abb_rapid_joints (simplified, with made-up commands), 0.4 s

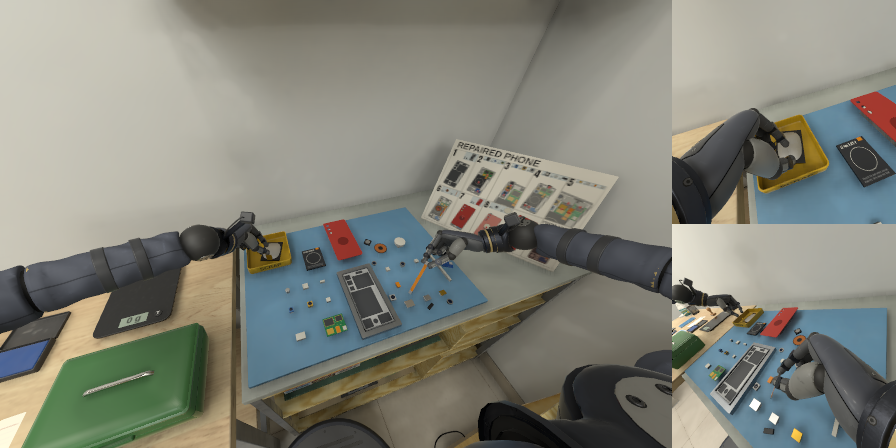R joints 61 86 -89 91 162 -53 -35, 430 -350 981, -27 79 -55, 95 30 -3, 0, tips 16 37 125, 16 56 127, 7 45 64, -10 42 57, -22 42 52. L joints 83 40 -101 99 46 -41 95, 608 76 958, 3 -47 -88, -100 -7 0, 6, tips 15 -32 125, 16 -62 126, 7 -44 74, -10 -40 66, -21 -39 59. Torso joints 742. Base. Camera 131 -20 1459, 71 -18 -68, -24 -97 0
T_ROB_R: MoveAbsJ [61.3,85.7,-88.7,91.0,162.3,-53.2,-34.7], v10, fine, tool0;
T_ROB_R: g_MoveTo 0.0;
T_ROB_R: Set_thumb [16.4,36.7,124.6];
T_ROB_R: Set_index [16.0,55.9,126.6];
T_ROB_R: Set_middle [6.5,44.9,64.4];
T_ROB_R: Set_ring [-10.4,42.5,57.4];
T_ROB_R: Set_little [-22.0,41.6,51.9];
T_ROB_L: MoveAbsJ [82.9,40.3,-101.5,99.2,45.8,-40.7,94.7], v10, fine, tool0;
T_ROB_L: g_MoveTo 5.7;
T_ROB_L: Set_thumb [15.0,-31.9,124.7];
T_ROB_L: Set_index [15.6,-61.7,125.7];
T_ROB_L: Set_middle [6.6,-43.6,74.4];
T_ROB_L: Set_ring [-9.9,-40.3,65.9];
T_ROB_L: Set_little [-21.0,-38.6,59.4];
Set_torso [742.1];
Set_base [0.0,0.0,0.0];

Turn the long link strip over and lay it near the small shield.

T_ROB_R: MoveAbsJ [61.3,85.2,-88.2,88.1,157.1,-52.1,-36.3], v80, fine, tool0;
T_ROB_R: Set_thumb [17.1,45.6,121.8];
T_ROB_R: Set_index [17.9,45.5,123.3];
T_ROB_R: Set_middle [6.5,44.4,64.6];
T_ROB_R: Set_ring [-10.6,41.9,57.3];
T_ROB_R: Set_little [-21.5,41.1,52.1];
T_ROB_L: MoveAbsJ [82.9,40.3,-101.5,99.1,45.8,-40.7,94.7], v10, fine, tool0;
T_ROB_L: g_MoveTo 5.3;
T_ROB_L: Set_thumb [15.2,-31.9,124.8];
T_ROB_L: Set_index [15.8,-61.0,125.0];
T_ROB_L: Set_middle [6.6,-43.6,74.5];
T_ROB_L: Set_ring [-10.0,-40.4,65.8];
T_ROB_L: Set_little [-20.7,-38.7,59.5];
